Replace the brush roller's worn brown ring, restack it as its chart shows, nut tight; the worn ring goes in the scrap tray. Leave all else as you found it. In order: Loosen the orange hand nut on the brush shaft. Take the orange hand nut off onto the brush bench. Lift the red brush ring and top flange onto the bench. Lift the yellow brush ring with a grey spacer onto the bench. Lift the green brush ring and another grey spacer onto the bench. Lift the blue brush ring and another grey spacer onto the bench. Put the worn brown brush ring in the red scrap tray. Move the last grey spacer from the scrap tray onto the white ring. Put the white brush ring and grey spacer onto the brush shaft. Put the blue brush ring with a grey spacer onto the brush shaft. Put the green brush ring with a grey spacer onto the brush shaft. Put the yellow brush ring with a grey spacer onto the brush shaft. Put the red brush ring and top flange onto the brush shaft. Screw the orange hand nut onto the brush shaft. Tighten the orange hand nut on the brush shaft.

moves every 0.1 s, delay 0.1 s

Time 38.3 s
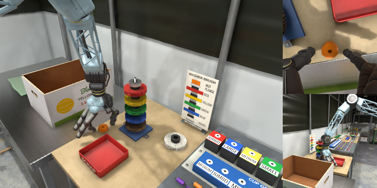C531 R450654442500600500413500451076t500448676i530623658m500548678r470620661e445492375

R498456491500521500500t500493500m500509500r500503497
R498457487500525500500t500491500m500510500r500504496
R501457487499526501500t500489500m500511500r500504496
R505457488499526501500t500491500m500509499r500505496
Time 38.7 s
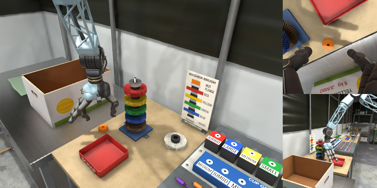C531 R450635438500600501402500482096t500440676i530625657m500559678r470620661e440475369

R510457490499526501500m500505500
R513457493500525501500
R517458496500525501500t500498500m500501500r500501499
R521460498499525500500
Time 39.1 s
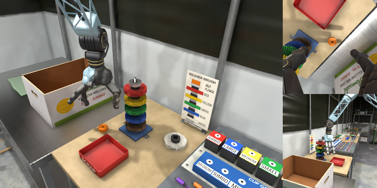C531 R455614434499600501403499526109t500433676i530625657m500566678r470625657e434458359

R524462501499524500500
R526465504500523501500
R532470507500523501500
R537476509500523500500
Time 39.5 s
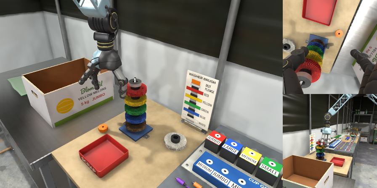C531 R467599435499600501419498559110t500432676i530625657m500566678r470625657e432453355

R539484513500521500500e503509508
R541493515500519500500
R538502516500518500500
R532507514500517500500t500502500m500499500
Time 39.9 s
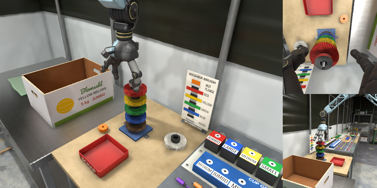C531 R483594440498600501438498578110t500432676i530625657m500566678r470625657e434457357

R520513509500511499500t500505500m500496500
R508519504t500509500m500492500
R501520500501501499500t500511500m500490500
R500515499t500509500m500489500
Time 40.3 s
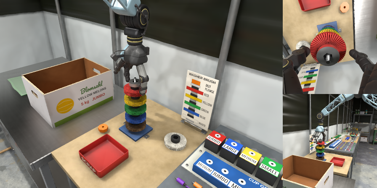C531 R490602444499600502450498586098t500438676i530625657m500559678r470625657e438466363

R499508499t500499500i500499501m500497500r500499500
Rt500504501i500494505m500489500r500496503
R499501501t500513500i500493506m500478498r500493506
Rt500519500i500493506m500473497r500492506
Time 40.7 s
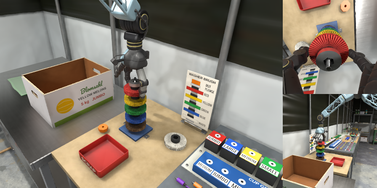C531 R490604444499600502450498586091t500438676i530621660m500553678r470621660e438467363

Ri500492506m500476497r500492506
R500493500t500526498i500492506m500469495r500492506
R500483500i500492506r500492505
R499467500i500492505r500492505
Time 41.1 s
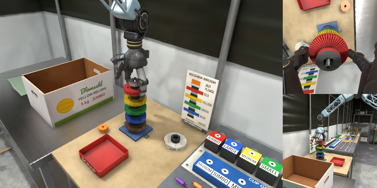C531 R490601443499600502450498586090t500439676i530612667m500553678r470611667e438466362

R499454500t500524498i500492505r500492505
R500457497500503500500i500493504r500492505
R501470493500506500500i500493504m500468495r500492505
R503483478500511501500i500494503r500492504
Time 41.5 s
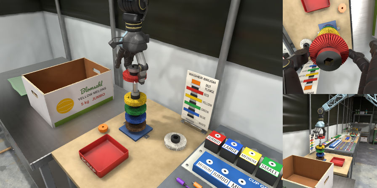C531 R490586443500600502452498588090t500440676i530604672m500553678r470603672e434459359

R504490459499517501500
R503498444500521500500i500496502r500496502
R501506440500523500500
R498518441500524500500i500496501r500498501
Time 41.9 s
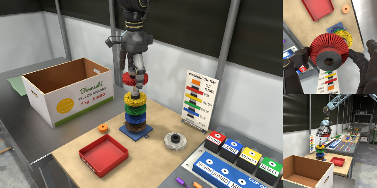C531 R491584421500600503482497598090t500440676i530598675m500554678r470596676e430447347

R495529445499524500500
R493538451499525501500
R492543457499525500500
R490548461500525500500
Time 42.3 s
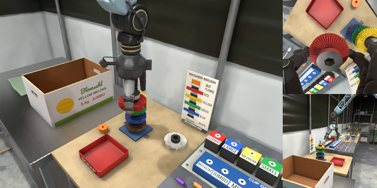C531 R488600399500600502520498598090t500440676i530595676m500554678r470595676e430445344

R488550465500524500500
R488552467499524500500
R489553469499524500500
R489553468500523500500
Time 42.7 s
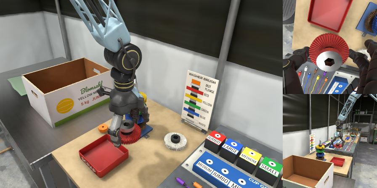C531 R484620386501600502550498586090t500440676i530595676m500554678r470595676e434450348

R490553467500523500500
R492552467500523499500
R493551469500523499500
R495545478500518500500
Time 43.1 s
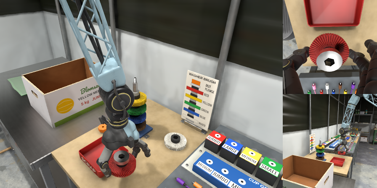C531 R479646370502600501580498560090t500440676i530595676m500554678r470595676e447467353

R498537489500511500500t500520499m500470496
R500526497500505500500t500509500m500486499
R500517499t500499500m500500501
R500508499m500501500
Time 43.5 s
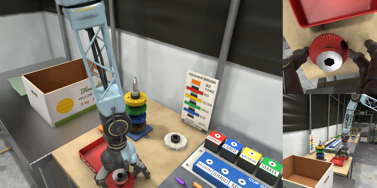C531 R479658367501600501586498550091t500440676i530595676m500554678r470595676e453476354

R500503499500500499500
Rt500499501m500500499
R500503500t500497501i500502499m500501500r500502499
Rt500495501m500503500
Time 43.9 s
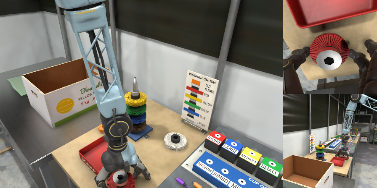C531 R479659367501600500587499550094t500439676i530595676m500557678r470595676e453477355

R499496500t500495501m500503500
R499487500t500494501m500502500
R500475504501505499500t500495500i500511495m500503500r500511494
R501467511501512499500t500495500i500519490m500506500r500517490
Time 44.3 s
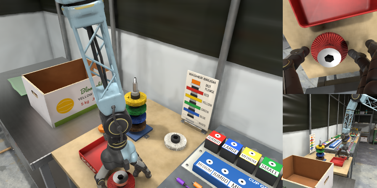C531 R479655367502600501587498549102t500433677i530597675m500559678r470596676e452475354

R503462523500518500500i500517490m500507500r500516490
R506458535499523500500i500515489m500505500r500515490e455477529
R506457543499525500500t500499499i500511491r500512492e450481534
R505459545500526500500t500501499i500509493r500509493e452485532
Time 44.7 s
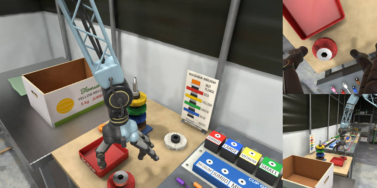C531 R481638379502600501598498522113t500429677i530617663m500566678r470616664e438464360

R505460544500526500500r500506495e454489529
R505459545500527500500t500502500i500502498
R504460547499529500500t500502500
R504461548499530499500i500501499
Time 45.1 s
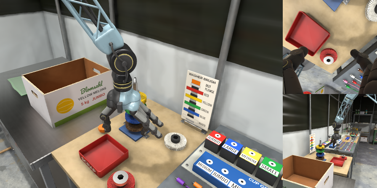C531 R483618401502600500597498474112t500431676i530622659m500566678r470624657e414458375

R505465550500531499500i500503497
R507470553500531500500i500503497
R510480556500529500500i500504496
R512492558500528500500
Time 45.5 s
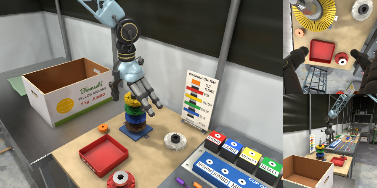C531 R485605421501600499578498438111t500431676i530621660m500566678r470624657e404461383

R512504552500524500500i500503497
R511512540500519500500i500504497
R508518524501513499500t500504500m500497500
R504522509501506499500t500507500m500493500
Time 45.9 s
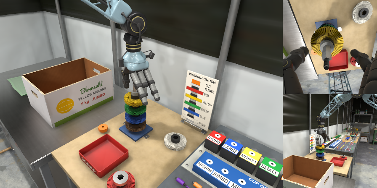C531 R490608442501600498552498414110t500432676i530623659m500566678r470624657e403479395

R502521501t500510500m500490500
R501516499t500510500m500489500
R500510498t500508500m500495500
Rt500495500m500499500
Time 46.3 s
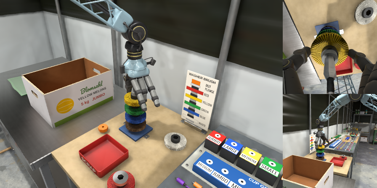C531 R490615443501600498550498414093t500440676i530625657m500557678r470624657e404483397

Rt500502501i500497503m500487500r500497503
Rt500511501i500493506m500475498r500493506
Rt500519500i500493506m500470496r500493506
Rt500520499i500492506m500473496r500492506
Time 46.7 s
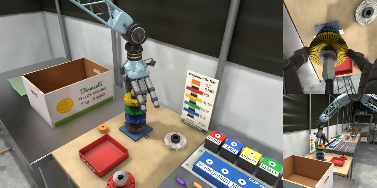C531 R490615442501600498550498414091t500438676i530619662m500552678r470619662e404483397

R500493501t500524498i500492506m500468495r500492506
R500483500t500524498i500492506r500492506
R500465500i500492505m500468494r500492505e491483494
R500449500t500522498i500492505r500492505e488476491
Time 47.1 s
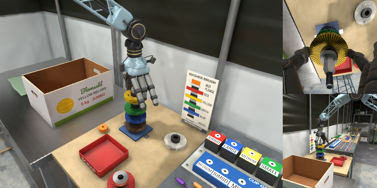C531 R490608442501600498551498414090t500440676i530610668m500553678r470610669e402478395

R499442500i500492505m500467494r500493504
R500444499i500492505r500493504
R505456495499502501500
R511472489500506501500i500497502r500495502
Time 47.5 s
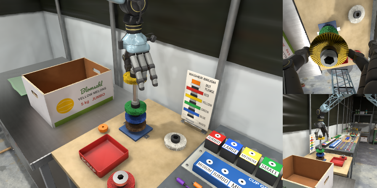C531 R490587442502600499550498414090t500440676i530602674m500553678r470602673e399469391

R521490477500509500500
R531501465500511500500r500496501
R533517462500512501500i500501499r500496502
R527535466500511500500e521518503
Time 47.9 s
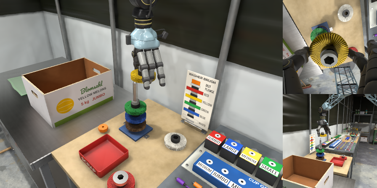C531 R502585429501600498535498406090t500440676i530600675m500553678r470597675e406467387

R518550473500510500500
R511557479500510500500i500498500
R507561480500509499500
R504563480499508499500i500496502
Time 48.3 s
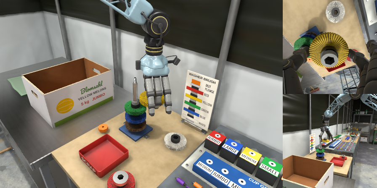C531 R508606419500600498523498403090t500440676i530599674m500553678r470595676e412476389

R500562481500508499500i500496502e514531510
R500561478500509499500
R499561477500509499500
R498560479500508500500
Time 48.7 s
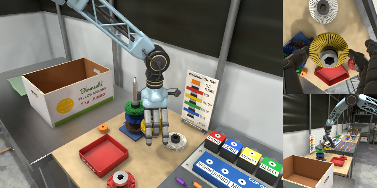C531 R508637409500600498508498400090t500440676i530595676m500553678r470595677e422493393

R498553484500507500500
R499543492501505499500t500520499m500469495
R500530498t500510500m500485499e506522504
R499520500t500499500m500500501e502516504
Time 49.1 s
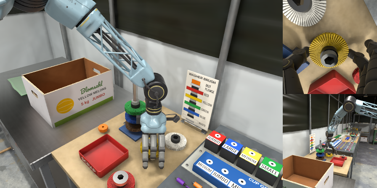C531 R508655405500600498500498400090t500440676i530595676m500553678r470595677e427502394

R499510500m500501500e501508502
R500503499e501502500
Rt500499500m500500499e500501500
Rt500499501m500501500
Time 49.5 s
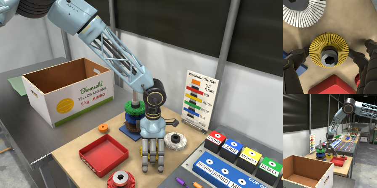C531 R508659405500600499501499400095t500438676i530595676m500556678r470595677e428506394

Rt500497501m500503500
R500495500t500496501
R500486500
R500473504499503504500t500495500i500511494m500503500r500511494
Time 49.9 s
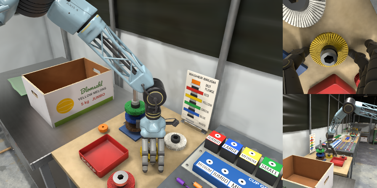C531 R508658405500600499500499400100t500435676i530595676m500558678r470595677e428506394

R501463509499507509500t500495500i500519490m500506500r500517491
R501457519501511514500t500495500i500520488m500507500r500520488
R501453528502514518500t500496499i500516489r500516489
R499454535503516520500t500498499i500510491r500513490
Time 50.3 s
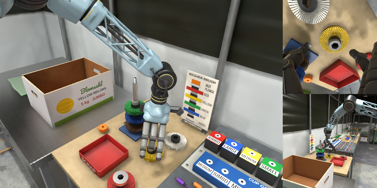C531 R508641411485599500488499401110t500430677i530614666m500564679r470612667e428500392

R497457539504517521500t500500499i500511491r500510492
R492464541506517520500t500502500
R485473541508516519500t500503500e519507488
R478486537508514517500t500503500
